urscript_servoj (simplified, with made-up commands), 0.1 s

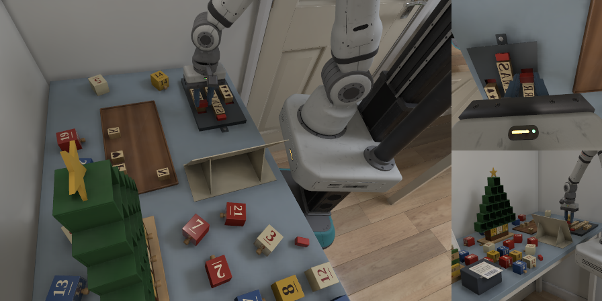R joints 5 17 129 0 33 68, 450 -33 62, 0 0 -100, 96 29 0, 29. Torso joints 434. Base. Camera 463 564 601, -11 -60 -79, -99 4 11
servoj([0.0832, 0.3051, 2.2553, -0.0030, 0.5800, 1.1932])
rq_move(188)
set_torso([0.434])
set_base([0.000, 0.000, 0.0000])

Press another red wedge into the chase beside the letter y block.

servoj([0.0818, 0.3231, 2.2589, -0.0032, 0.5587, 1.1941])
rq_move(255)
